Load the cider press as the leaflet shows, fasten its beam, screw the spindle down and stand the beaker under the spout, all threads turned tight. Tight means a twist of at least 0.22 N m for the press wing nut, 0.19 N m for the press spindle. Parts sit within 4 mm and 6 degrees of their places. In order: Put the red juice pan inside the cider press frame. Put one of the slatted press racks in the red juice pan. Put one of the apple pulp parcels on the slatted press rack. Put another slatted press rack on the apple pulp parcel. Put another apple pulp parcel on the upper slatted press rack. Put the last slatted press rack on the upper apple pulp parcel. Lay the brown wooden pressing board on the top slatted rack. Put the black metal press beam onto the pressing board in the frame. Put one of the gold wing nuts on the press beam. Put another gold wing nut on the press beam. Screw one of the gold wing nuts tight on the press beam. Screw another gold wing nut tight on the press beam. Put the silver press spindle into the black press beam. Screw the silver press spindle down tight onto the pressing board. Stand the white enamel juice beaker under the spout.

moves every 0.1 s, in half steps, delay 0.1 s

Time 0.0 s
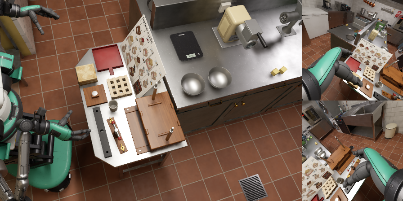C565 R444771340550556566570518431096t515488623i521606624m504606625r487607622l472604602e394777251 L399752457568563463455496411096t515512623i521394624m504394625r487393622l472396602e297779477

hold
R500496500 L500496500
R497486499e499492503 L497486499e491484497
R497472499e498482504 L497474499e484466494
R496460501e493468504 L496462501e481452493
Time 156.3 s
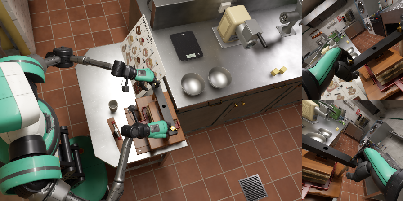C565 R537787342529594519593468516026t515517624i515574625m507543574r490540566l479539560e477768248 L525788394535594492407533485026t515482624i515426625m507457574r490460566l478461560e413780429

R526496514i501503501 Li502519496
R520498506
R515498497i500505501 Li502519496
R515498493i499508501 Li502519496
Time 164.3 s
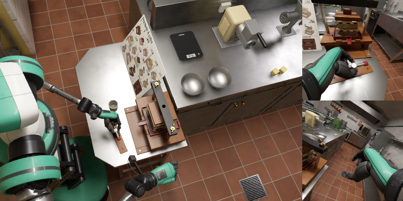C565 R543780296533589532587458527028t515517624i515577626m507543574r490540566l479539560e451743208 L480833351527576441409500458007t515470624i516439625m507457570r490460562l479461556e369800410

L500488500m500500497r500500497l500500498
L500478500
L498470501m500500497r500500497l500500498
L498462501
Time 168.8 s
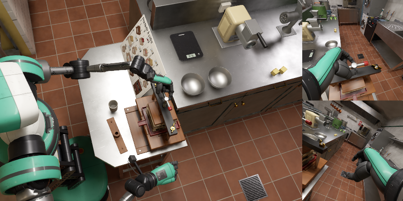C565 R543780296533589532587458527028t515517624i515577626m507543574r490540566l479539560e451743208 L541771371521578441407498464008t516470624i516439626m507455562r490457556l478458550e436776410

L501506502501516502500
L504504499500530500500
L504504499500538500500
L504502499500538500500
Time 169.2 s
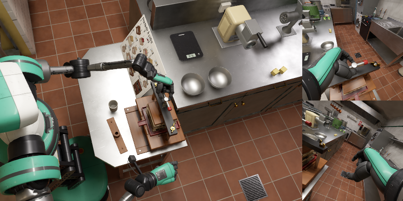C565 R543780296533589532587458527028t515517624i515577626m507543574r490540566l479539560e451743208 L541771371513578439403498477008t517470624i516439625m507455562r490457556l478458550e437775410

L503502498500524500500
L501502497500510500500
L499502498
hold
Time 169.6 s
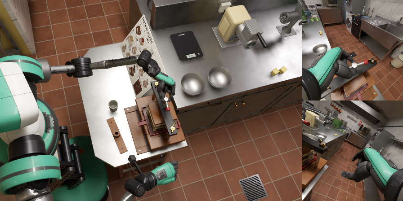C565 R543780296533589532587458527028t515517624i515577626m507543574r490540566l479539560e451743209 L541771371504578438400498492008t518470624i516440625m507455562r490457556l478458550e439771410

hold
Lt500491498i501508498
L498502497503500501500t500499500i500500501
L496502493513498498500t500501500i500499500
L497502488525494498500t500502500i500499500
L497498485531492496500t500503500i500499499
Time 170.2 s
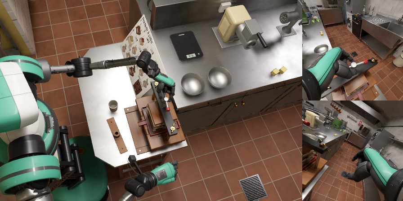C565 R543780296533589532587458527028t515517624i515577626m507543574r490540566l479539560e451743208 L541772370505582442400500491010t518471624i516437626m507455562r490457556l478458550e439771410

L496498483534492497500t500504500i500498499
L495498484534494497500t499508500i499490499m500501504r500501504l500501503
L495500484534494497500t498513500i499485500m500501506
L495500484534494497500t498517500i499482500r500502507l501502506
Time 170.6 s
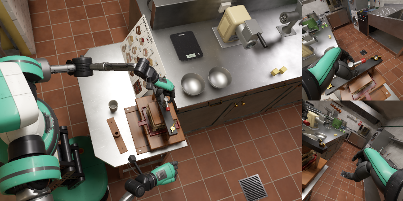C565 R543780296533589532587458527028t515517624i515577626m507543574r490540566l479539560e451743208 L540772368509593463401504486019t517477624i516431625m507455564r490458558l478459552e441769410

L495500482531494496500t499519500i500482500m499500506l500501503
L496500483519496497500t499519500i500482500m499500506r499500504
L493500485509498499500i500487500m500501505r500500502l500500502
L475502483t500506500r500500502
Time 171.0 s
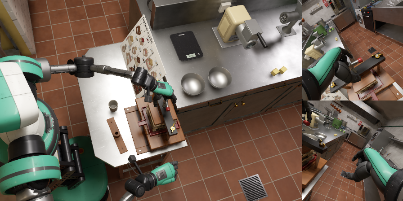C565 R543780296533589532587458527028t515517624i515577626m507543574r490540566l479539560e451743209 L539773365512597480402509484052t515499624i515408626m506456572r490459563l478460556e443767408

L457502478
L445502486r500500501l500500502
L441502498r500501501
L445502519e468516535
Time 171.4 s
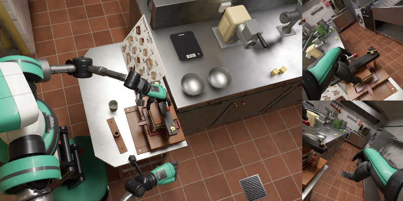C565 R543780296533589532587458527028t515517624i515577626m507543574r490540566l479539560e451743209 L531773362513597481402509484059t515503624i515401625m507457574r490459565l478460558e440770410

L454504535l501501501
L470502548i499503501
L487502554i498503500
L508502552i497502500
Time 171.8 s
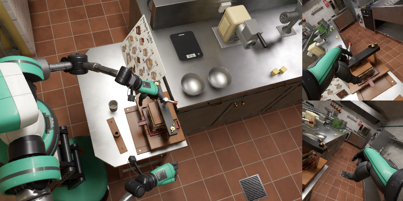C565 R543780296533589532587458527028t515517624i515577626m507543574r490540566l479539560e451743208 L523774368512597481402509484057t515503624i517404626m507457574r490460566l479461560e434773416

L525502546
L537502528
L544502509i499497499
L549502480i499496499
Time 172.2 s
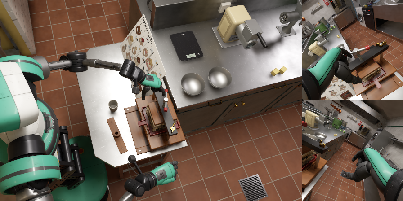C565 R543780296533589532587458527028t515517624i515577626m507543574r490540566l479539560e451743209 L528774376512597481402508484055t515503624i514408626m507457574r490460566l479461560e433772419

L545502456i500495499
L522502438i501494499
L493502431i501495499
L460502445i502496500
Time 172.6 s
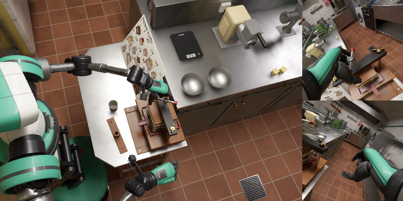C565 R543780296533589532587458528028t515517624i515577626m507543574r490540566l479539560e451743209 L534775368512597481402508484058t515503624i513403625m507457574r490460566l479461560e439770412

L437502469
L431502507i502503501
L441502538i502507502e458514546
L472504563i501508502
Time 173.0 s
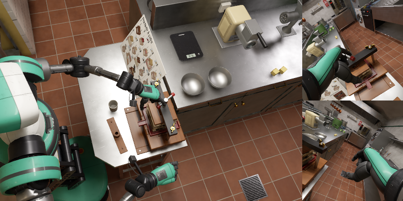C565 R543780296533589532587458527028t515517624i515577626m507543574r490540566l479539560e451743208 L523775363513597481402509484060t515503624i516398624m507457574r490460566l479461560e436774413

L505502571i500506501
L542502556i498504500
L563502531
L568502491i498498499
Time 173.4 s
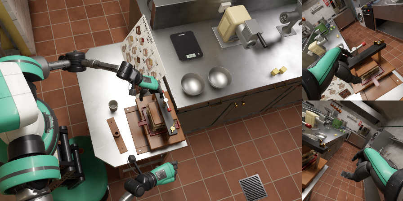C565 R542780296533589532587458527028t515517624i515577626m507543574r490540566l479539560e451743208 L526776375512597480402509484055t515502624i516408626m507457574r490460566l479461560e431774419

L555502460i498496499
L525502436i499495499
L493502431i500495500
L460502445i501495500
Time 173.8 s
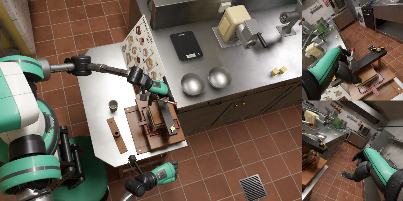C565 R543780296533589532587458528028t515517624i515577626m507543574r490540566l479539560e451743209 L534777368511597481402508484057t515503624i513405625m507457574r490460566l479461560e439770412

L437502469i502499500
L432502506i502502501
L443502537i502505501
L471502562i501505501
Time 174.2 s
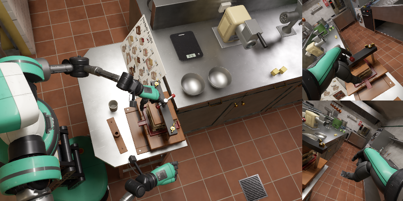C565 R543780296533589532587458527028t515517624i515577626m507543574r490540566l479539560e451743208 L523777364512597481402509484060t515503624i516399625m507457574r490460566l479461560e435775413

L504502569i500505501
L542502556
L561502535i498500500
L546502513
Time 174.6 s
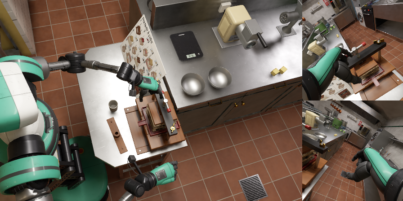C565 R542780296533589532587458527028t515517624i515577626m507543574r490540566l479539560e451743208 L526778375512597481402509484055t515503624i517407626m507457574r490460566l479461560e431775419

Li498497499
L502498499i499497499
Li499496499
Li500496499
